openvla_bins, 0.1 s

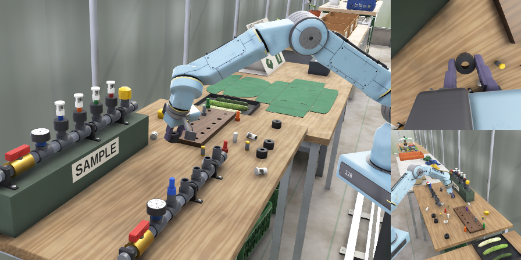R -76 17 1270, -29 73 61, 74 -23 63, 32. Base. Camera 571, 5 -93 -37

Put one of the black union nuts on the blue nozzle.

130 123 112 126 107 110 92 128 128 128
